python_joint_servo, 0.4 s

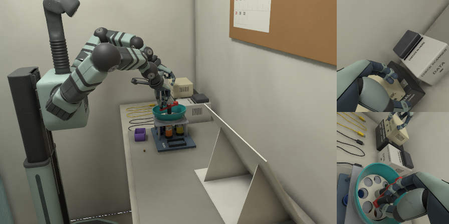R joints 139 34 56 117 36 -11 -49, 463 -59 192, 1 0 -100, 66 75 1, 11, tips 13 27 104, 20 51 105, 5 50 105, -8 34 54. L joints 147 43 40 107 51 -3 -31, 541 259 197, 1 0 -100, -100 1 -1, 45, tips 12 -10 105, 20 -68 105, 6 -68 105, -9 -34 55. Torso joints 711. Base. Camera 288 -1310 620, 15 93 -35, 98 -18 -5
right.servo_j([2.422, 0.598, 0.982, 2.040, 0.634, -0.193, -0.857])
right.gripper.move(0.011)
right.move_thumb(0.013, 0.027, 0.104)
right.move_index(0.020, 0.051, 0.105)
right.move_middle(0.005, 0.050, 0.105)
right.move_ring(-0.008, 0.034, 0.054)
left.servo_j([2.560, 0.743, 0.693, 1.870, 0.886, -0.057, -0.542])
left.gripper.move(0.045)
left.move_thumb(0.012, -0.010, 0.105)
left.move_index(0.020, -0.068, 0.105)
left.move_middle(0.006, -0.068, 0.105)
left.move_ring(-0.009, -0.034, 0.055)
torso.move(0.711)
base.move(0.000, 0.000, 0.000)

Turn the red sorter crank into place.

right.servo_j([2.393, 0.620, 0.948, 1.945, 0.585, -0.302, -1.036])
right.gripper.move(0.010)
right.move_thumb(0.013, 0.028, 0.104)
right.move_index(0.020, 0.050, 0.105)
left.move_thumb(0.012, -0.011, 0.105)
